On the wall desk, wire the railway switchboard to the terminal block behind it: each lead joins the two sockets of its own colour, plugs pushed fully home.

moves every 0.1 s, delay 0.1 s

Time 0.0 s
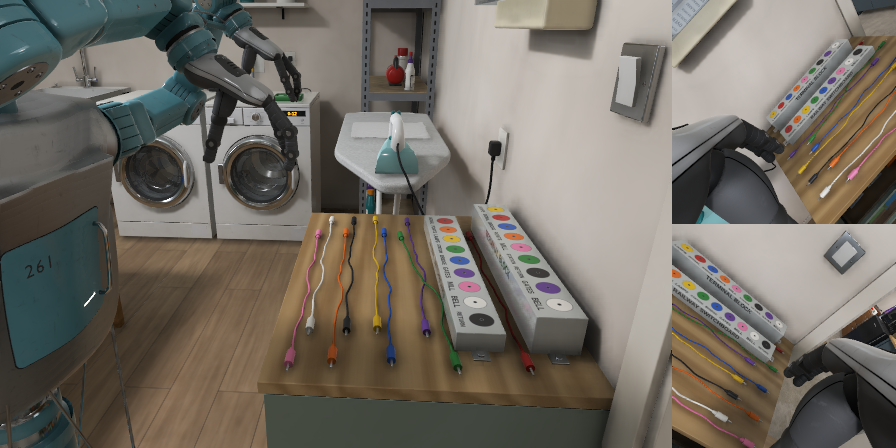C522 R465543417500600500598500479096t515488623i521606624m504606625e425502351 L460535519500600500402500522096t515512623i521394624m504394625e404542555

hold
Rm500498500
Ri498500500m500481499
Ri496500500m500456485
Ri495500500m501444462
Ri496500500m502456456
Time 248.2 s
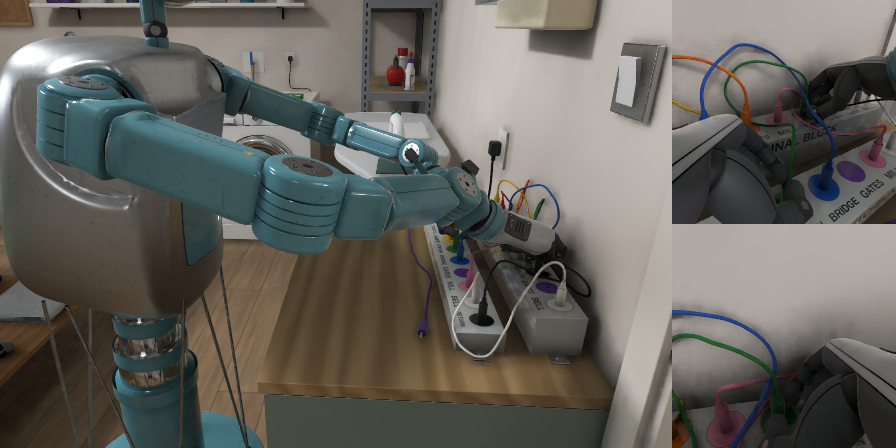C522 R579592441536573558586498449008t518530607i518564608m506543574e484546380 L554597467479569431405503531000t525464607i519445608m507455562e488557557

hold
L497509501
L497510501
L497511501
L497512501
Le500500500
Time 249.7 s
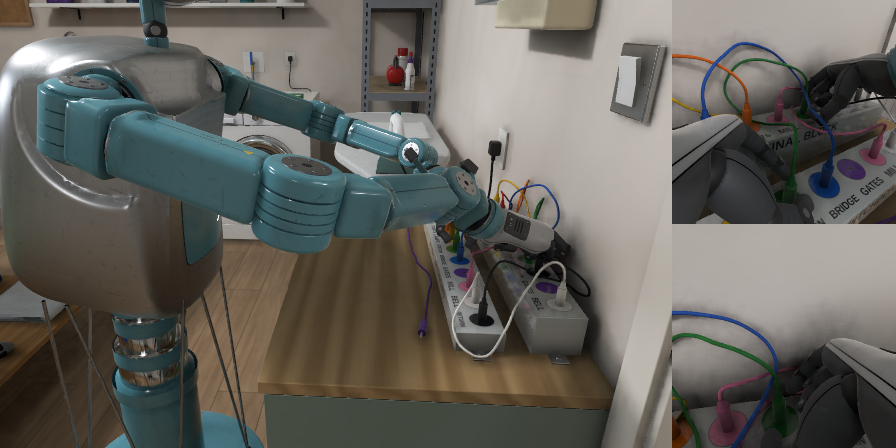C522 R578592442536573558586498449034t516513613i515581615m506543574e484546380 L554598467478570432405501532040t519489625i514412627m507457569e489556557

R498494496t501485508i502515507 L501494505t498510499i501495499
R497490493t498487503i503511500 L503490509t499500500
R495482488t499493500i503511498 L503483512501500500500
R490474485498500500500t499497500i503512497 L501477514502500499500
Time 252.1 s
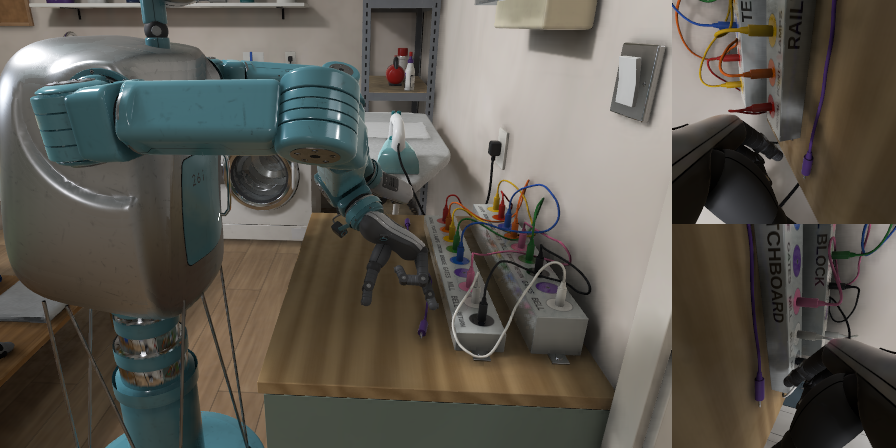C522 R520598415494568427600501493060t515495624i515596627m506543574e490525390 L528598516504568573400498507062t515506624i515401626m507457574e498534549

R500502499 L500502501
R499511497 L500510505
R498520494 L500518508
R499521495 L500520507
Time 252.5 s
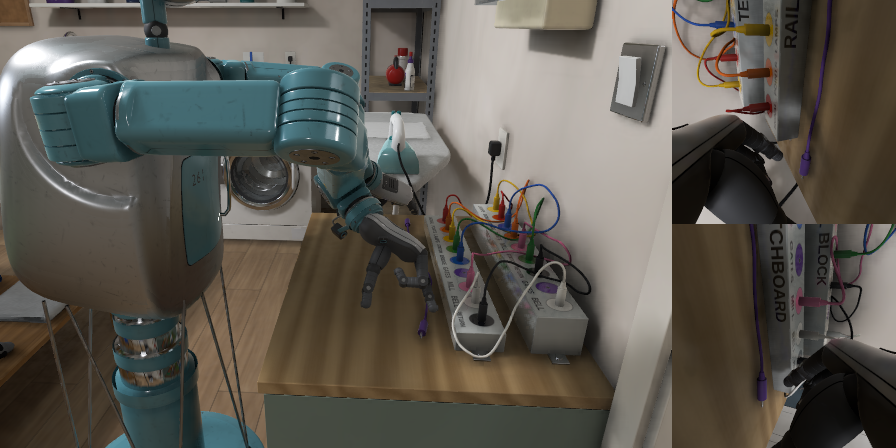C522 R520601414493568427600502493060t515495624i515596627m506543574e490527390 L528601517504568573400498508062t515506624i515401626m507457574e497536550

R499516498 L500517503
R498508500 L498509500
R495503500i500503499 L495503500
R490502500 L490500500e500498501
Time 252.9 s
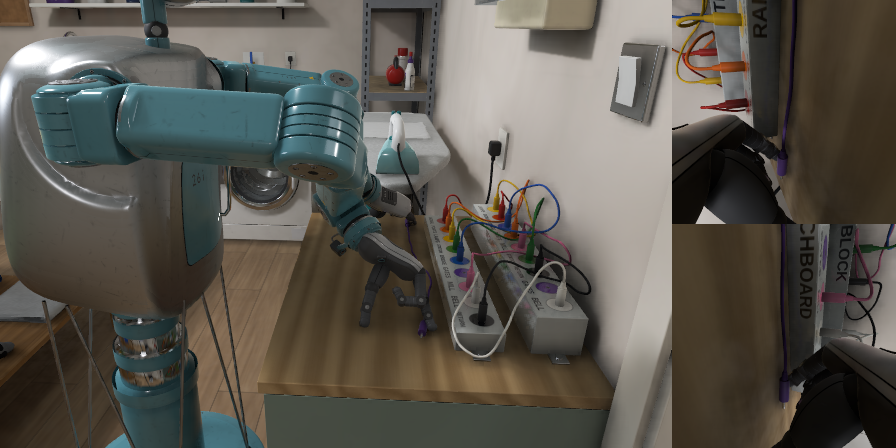C522 R519606413494568427600501492061t515495624i514597626m506543574e490530391 L528606518504568573400498508062t515506624i515401626m507457574e497539550

R487501501i501502499 L486500501
R486501501i502502498 L485500501
R486501501i502503498 L486500501
R490501500 L490500501
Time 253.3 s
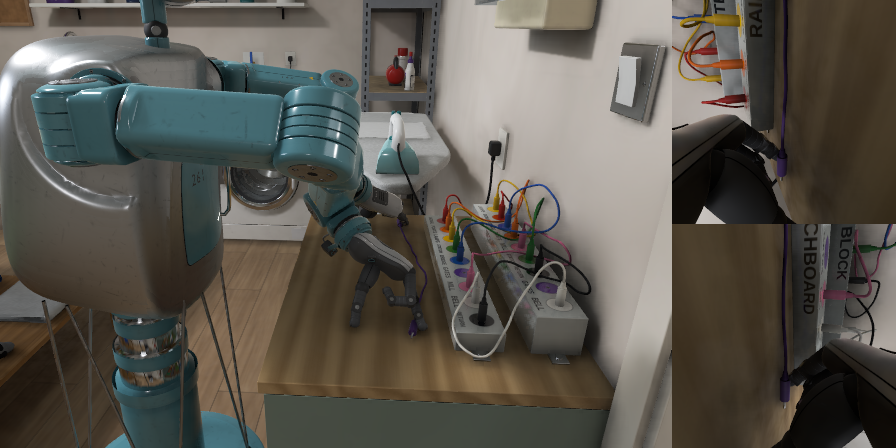C522 R514606413494568427600501493062t515495624i515599625m506543574e490531390 L522606518505568573400498508062t515506624i515400626m507457574e496539550

R495500500i501501499 L494500501
R498500500i500500501
Ri500499501
Ri499498501
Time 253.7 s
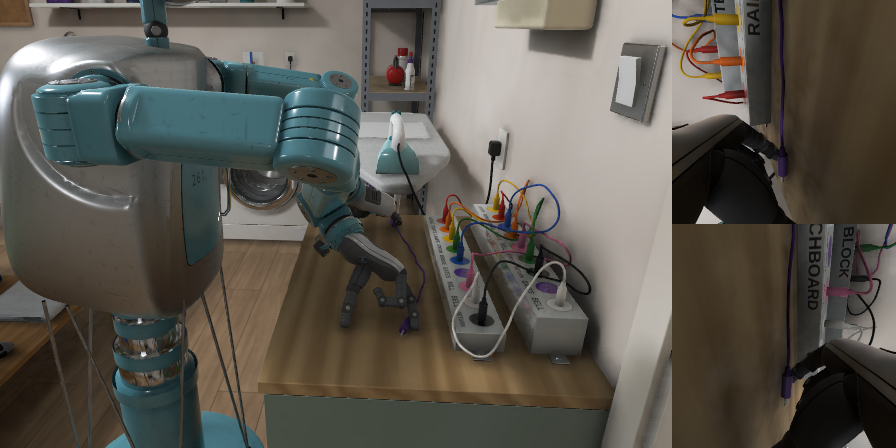C522 R512606413494568427600501493063t515495624i516601624m506543574e490531390 L520606519505568573400498508062t515506624i515400626m507457574e496540551

R500500500
Ri500498501
Rt500501500i500498501 Lt500499500
R504494495500504499500t500506500i500492500 L505494505499501498500t500494500i500505500
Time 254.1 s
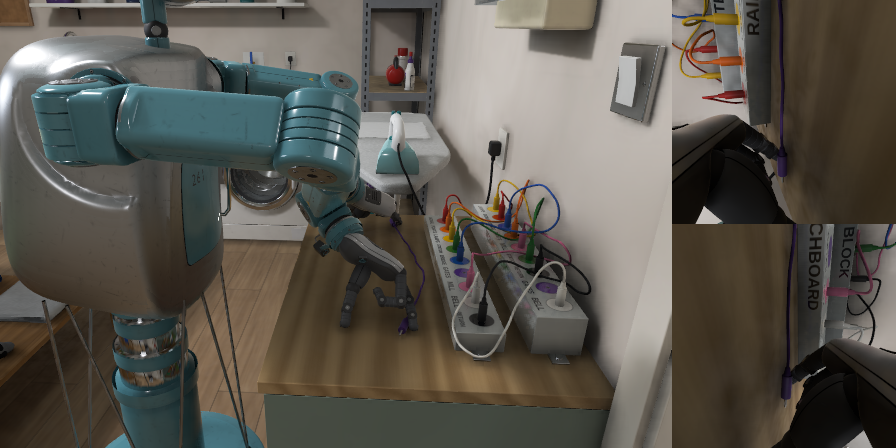C522 R512606413494568427600502493062t515495624i515600625m506543574e490531390 L520606519504568573400498508062t515506624i515400626m507457574e496540551

R510485486499510496500t500510499i500499500 L514485513499503496500t500490499i500511498
R515485479499513495500t500512493i500502500 L521485519500504495500t500488493i500510496
R516495477499513495500t500512488 L522495520500503494500t500488487i500510490
R513501483499510496500t500512484 L517501515499502495500t501488484i501511484e495494512
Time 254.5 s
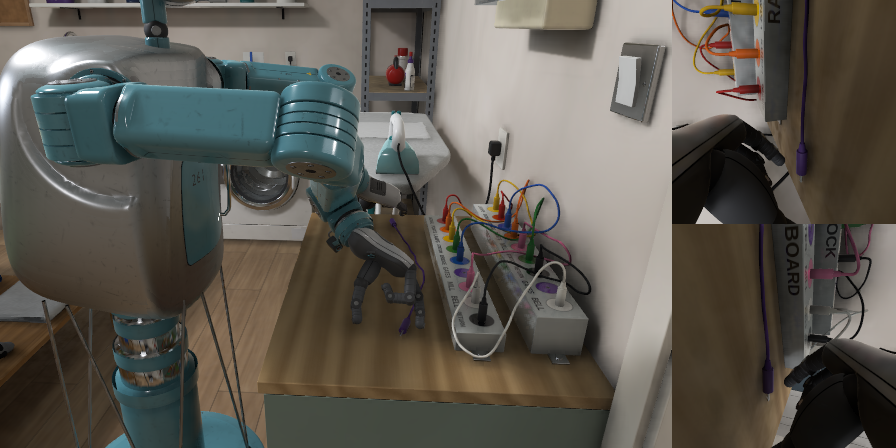C522 R515602408488568428598497481051t515504623i515598626m506543574e489528388 L525602523510568572401503511047t515496623i515411624m507457574e495536556

R506502492t501510487i500501499 L508502507t501490488i501511486
R501500498500501499500t501512492i500502499 L502500502t501488493i501510491
R499500500t501510497 Lt501490497i501510497
Rt501511499 Lt501489499i501511500
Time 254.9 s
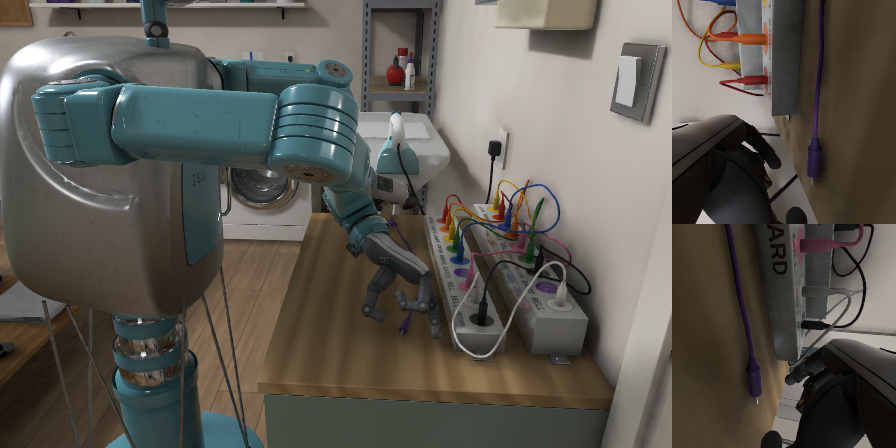C522 R518602404484568429596493472038t516518607i515599625m506543574e489529386 L530602527514568571401507513026t516482608i516424608m507457574e493534559

Rt500504498i500485502m500500499 Lt500499499i500502499
Rt500499500i500495501m500501500 Lt501492497i502508496m500500498
Rt500500501i500492500m500501500 Lt500503500i500503500m500499500
Rt500500501i500493491m500500501 Lt501500500
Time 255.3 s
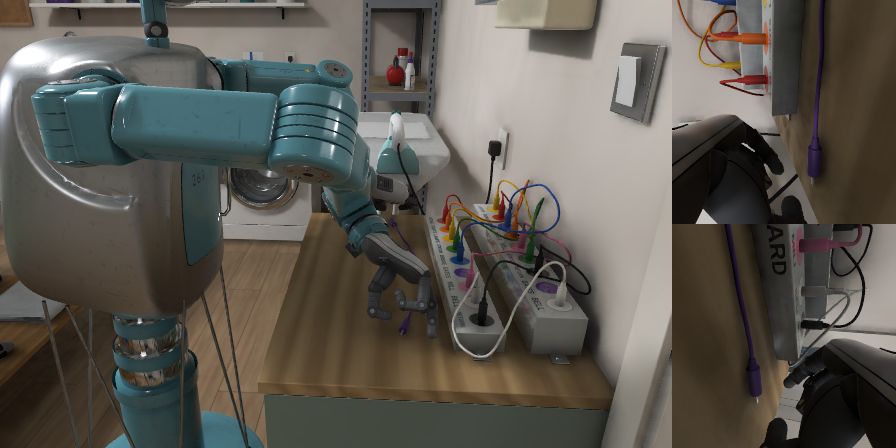C522 R518602404484568429596493472027t517526605i515592626m506544574e489529386 L530602527514568572401507513014t517474606i517432607m507457574e493534559

Lt500500501
Ri500490485
Rt500501500i501490488 Lt500493498i501508497m500500499
Rt500496500i502490491 Lt502486494i503514492m500500497
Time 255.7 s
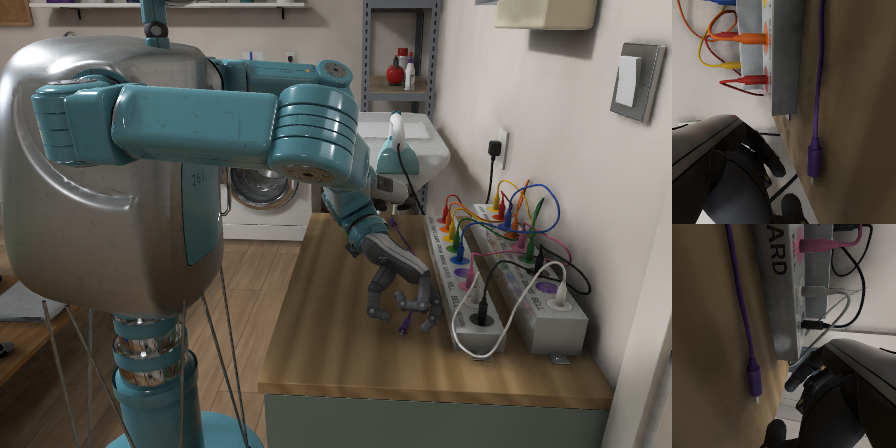C522 R518602404484568429596493472022t517526607i515583617m506544575e489529386 L530602527514568572401507513011t517472606i517435608m507456574e493534559

Ri502490496 Lt500500501i500499500m500500501
Rt499492500
Ri500495500 Lm500500502
Ri500495500
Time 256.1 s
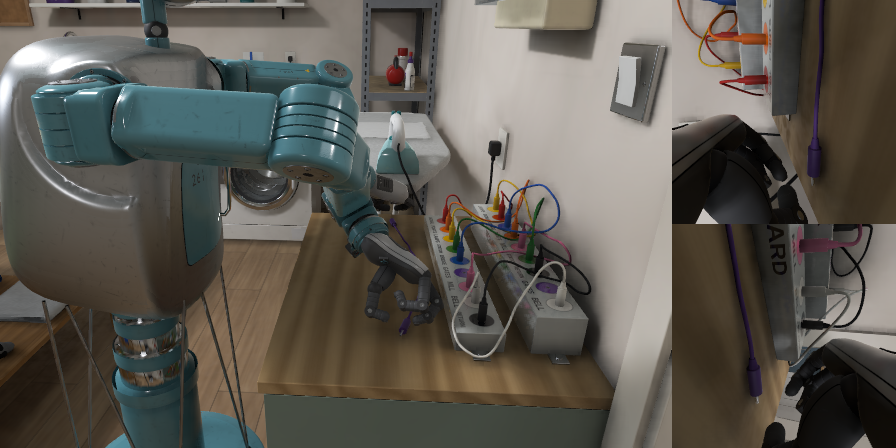C522 R518602404484568429596493472021t516521607i517570608m506544575e489529386 L530602527514568572401507513007t517469606i518438607m507456574e493534559

Rt500502499i500497499m500500499 Lt500501500
Rt501513497i502489495m500500497
Rt500502500i500498500m500500499
Rt501504500m500500501
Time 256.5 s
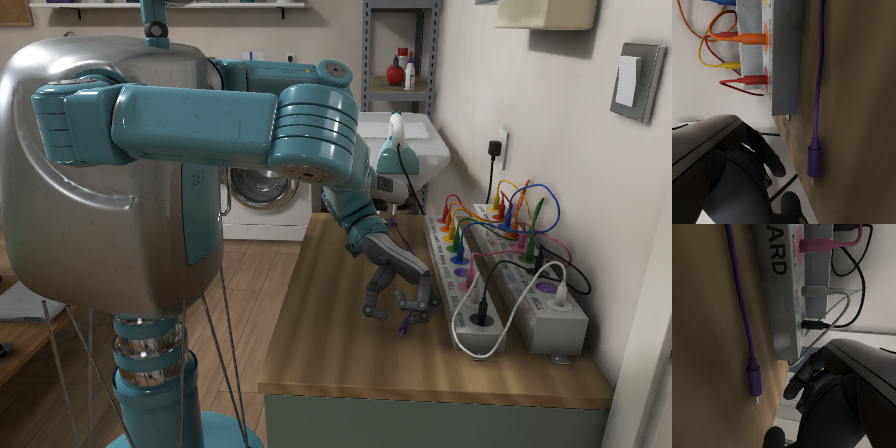C522 R518602404484568429596493472017t516522606i518565606m506544574e489529386 L530602527514568572401507513009t517471607i518436607m507456574e493534559

hold
Rt501503501m500500501
R501501501500501500500t501504500
R505507512503505499500t500507498i501492497m500500498 L500503495499495500500
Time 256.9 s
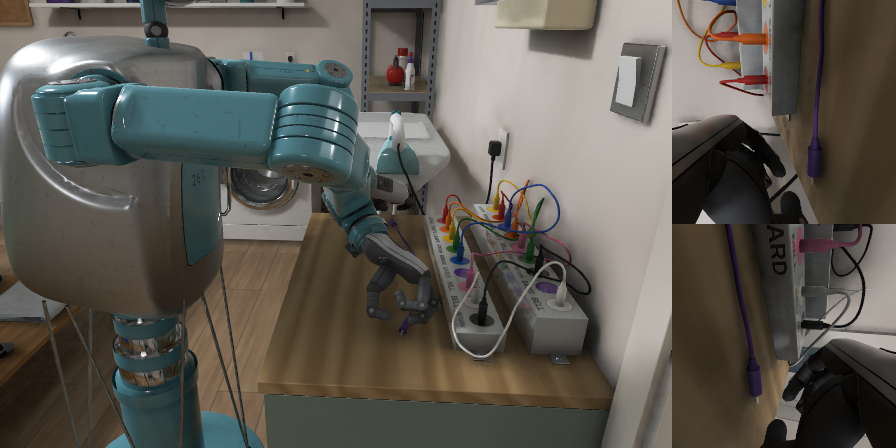C522 R518602404484568429596493472013t517527606i518565608m506544574e489529387 L530602527514568572401507513009t517471606i518436607m507456574e493534559

R510514523506509498500t500501500i500499500m499500500 L501507489497490500500
R509516519505507498500t500500501i500501500m500500501 L501509486495487500500
R503514507502503499500m500500501 L501510486495487500500
R500509501 L500510491497492500500
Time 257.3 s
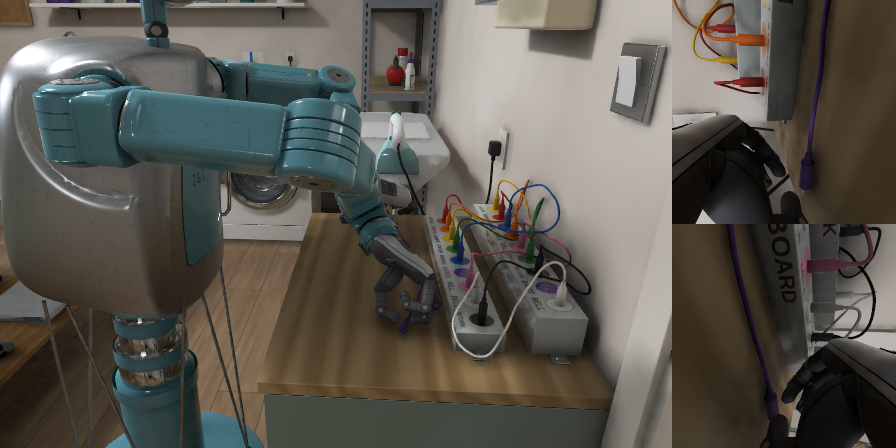C522 R521608411479573435592493463009t517529606i518563607m506543574e490535393 L530605523504572569400507498009t517471606i518436607m507456574e496539553

R500506500 L500511496
Rt501500500 L500509500
L501506500
Rt504499501
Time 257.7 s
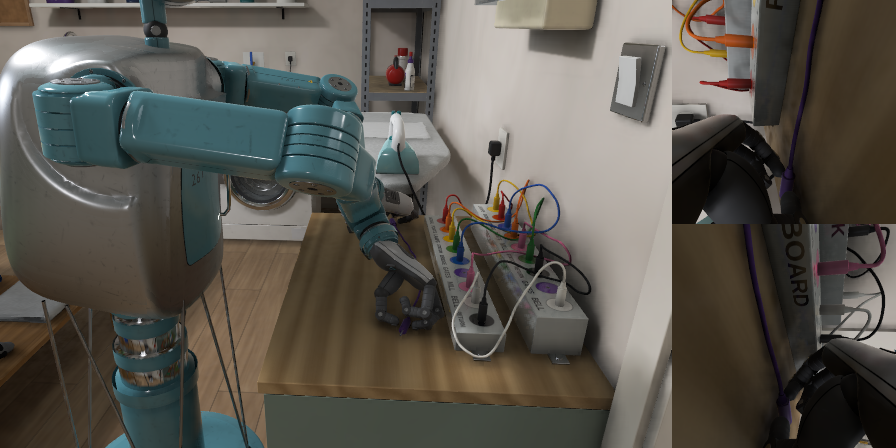C522 R521609411479573435592493462009t515530606i518565607m506543574e490536393 L529609521500573568401507493009t517471606i518436607m507456574e496542551

hold
Lt502500500
Rt505499502i500500501 L500502500
Rt504501501i500498500 Lt502498500i500502500
Rt502504501i500495501 Lt502496501i501505501
hold
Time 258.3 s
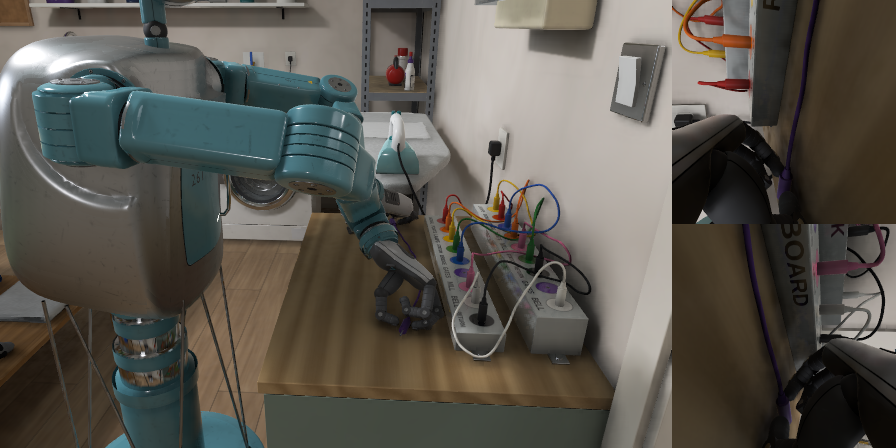C522 R521609411479573435592493463009t516530606i518564608m506543574e490536393 L529609521501573568401507493008t516470606i518437608m507456574e496542551

Ri501495500 Lt502496501i501505500
Ri501494500 Li500506499
Rt502502500 Lt501498500
R499504499500500501500t502502500i501494500 Lt501500500i500501500
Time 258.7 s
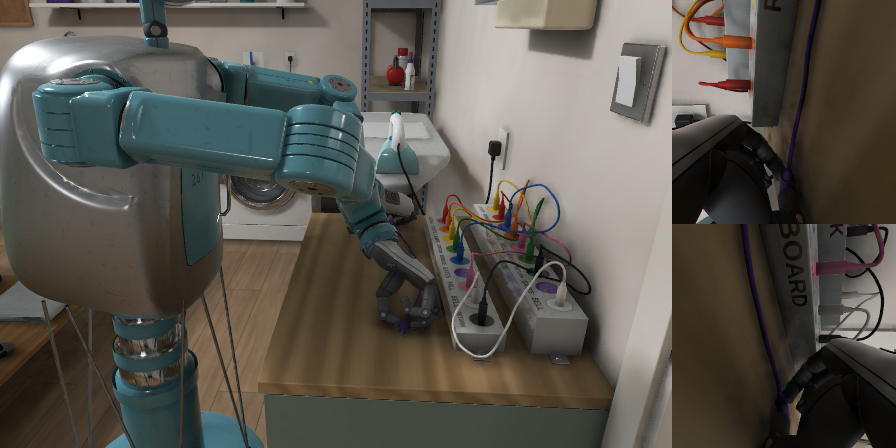C522 R522609411480573435592492462003t516533606i518560608m506543574e490536393 L529609521501573568401508493002t516466606i518442608m507456574e496542551

Ri500494500 Lt502500499i501502499m500500499
Rt501500499i500497498 Lt502497498i501504497m500500497
Rt501503498i501495497m500500497 Lt502495497i501506496
Rt502506497i502493496 L500502500i501506497m500500497
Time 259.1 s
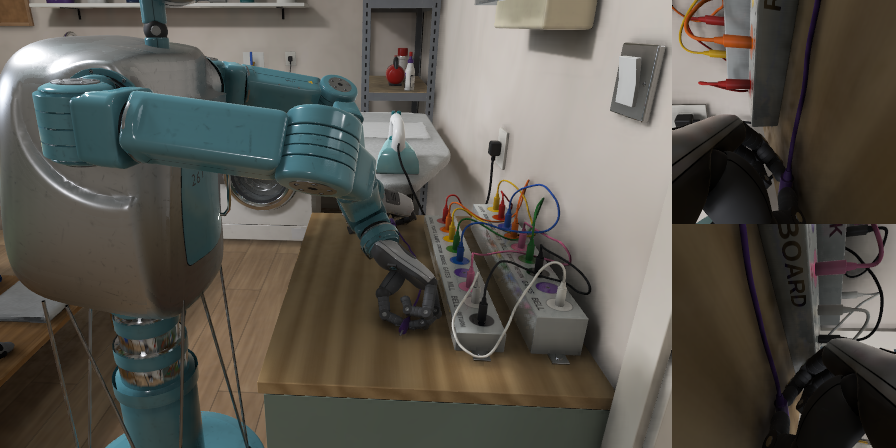C522 R522609411479573435592492462002t517534606i518558608m506543574e490535393 L529609521501573568401508493002t517466606i519443607m507456572e496542551

Ri501494497m500500497 Lt501494498i501507497m500500497
Ri501493497m500500497 Lm500500497
Rt501506498m500500497 Lm500500497
R499503500m500500497
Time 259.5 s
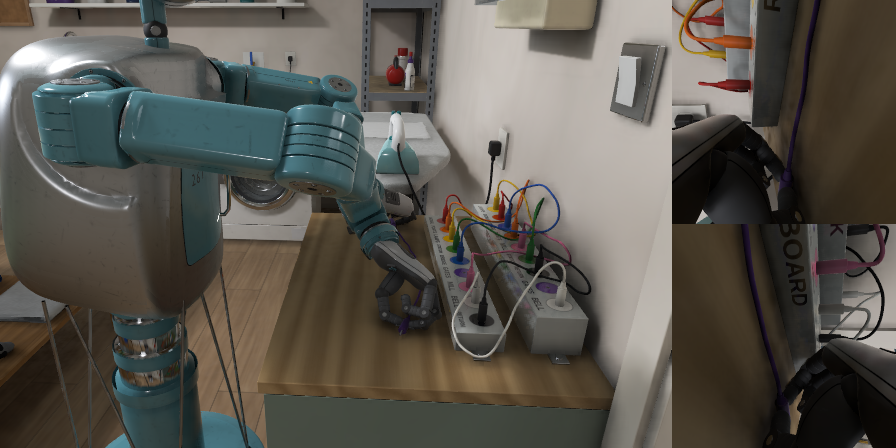C522 R521609411479573435592493462001t517535605i518558607m506544570e490536393 L529609521501573568401508493001t517466606i518443608m507456569e496542551

R499500501 L500499499m500500497
R500496503m500500497 L500494497
R503487507501500500500 L501486490500500501500t501495498i501506497m500500497
R507479511502500499500t501504498i501495497m500500497 L502478482498500501500t501497498i501504498m500500497e505487490
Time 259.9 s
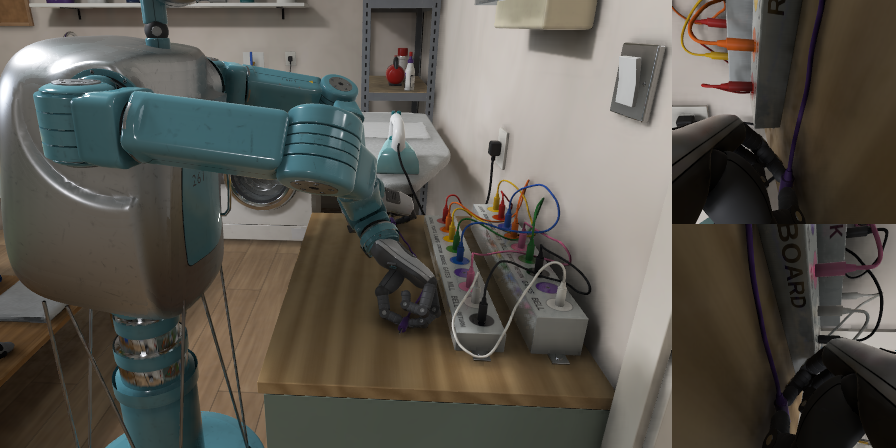C522 R522608412479573435592493462001t517534606i518557608m506544567e490535393 L529608520500573568400507493001t517466606i518443608m507456566e496541551

R512473511506500497500t501502499i501497499m500500497 L504473476493501501500t501498499m500499498e504483494
R517469510512500494500m500501498 L506471471486503502500i501503498e502483501
R521466508518501492500t500502499m500501500e496471481 L508470467480505503500m500500501e499484507
R525465506521501491500e493470477 L510469462477506503500
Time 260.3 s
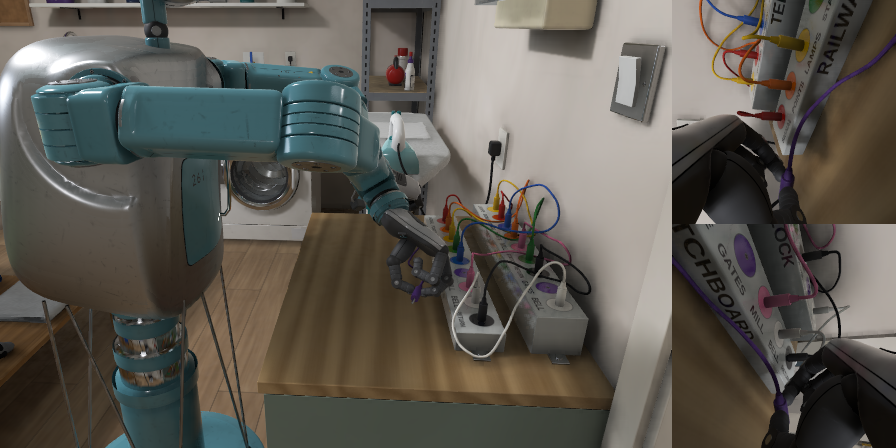C522 R529594417485584448592492461002t518534606i519557608m506544564e489525390 L532595506500585553400503496002t518466606i519443608m507455564e497534550

R530463504524501490500 L512468459474506503500
R533463502526501488500 L513469456471507504500
R536463499527501487500e486494465 L515469453469507504500t500497498i501504498
R538465498528501487500t500503499i500496498e486501467 L516470452469507504500t500496498m500500499
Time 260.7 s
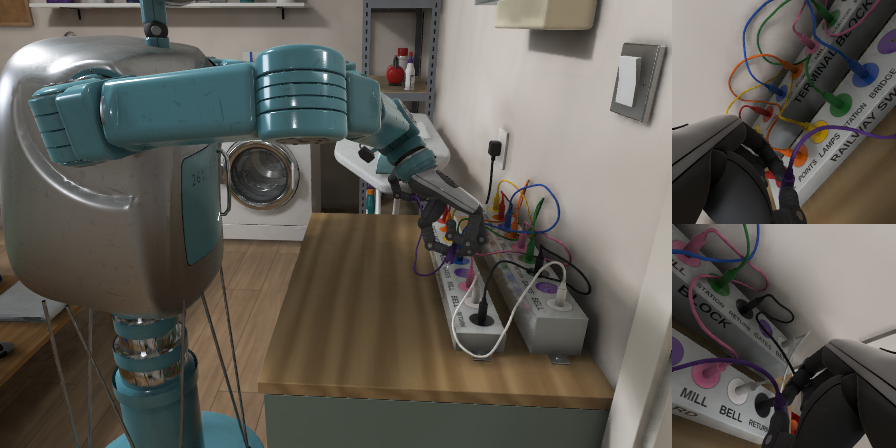C522 R541581419498598478590492457002t517534606i519557608m506545565e486518380 L536583489499598520400498505002t518466606i519443608m507456565e497531552

R540467496528501487500t500504498m500500499 L518473451468508504500i501505498
R542469495528501487500t500505498i500495497 L519477449468508504500t500495497i500506497m500499499
R545475493528501487500t500505497i501494497 L520482449469507504500t500494497i500507497m500499499e503513489
R546483492527501488500t501506497m500500499 L520488449470507504500
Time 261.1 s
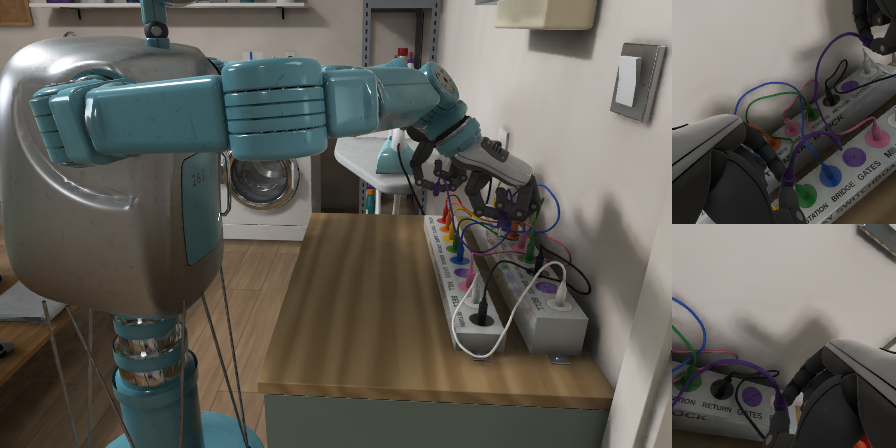C522 R560567419517597519588494453002t517534606i518557608m506545564e480519368 L543572465491597475402496517002t517466606i519443608m507455564e497533551

R541501492525501488500i502493496 L520502453472507504500i501507496
R534520494523501489500t501507497i502492496 L518518459474506504500
R521534496520501490500 L513533472477505503500
R510539498517501492500 L507541485480504502500
